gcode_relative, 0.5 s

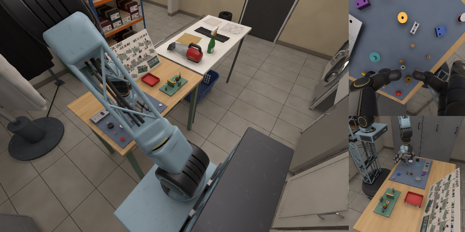R 561 -170 79, 0 0 -100, -87 -50 0, 23, tips 0 -24 157, 30 117 163, 0 23 160, -30 122 159. Base. Camera -16 145 863, 36 -47 -81, -80 -60 0

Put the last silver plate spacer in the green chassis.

G91 G1 X-0.7 Y12.5 Z-31.9 A0.2 B-0.1 C-4.4 S23.6
M100 (index) 0.0 1.7 -1.2
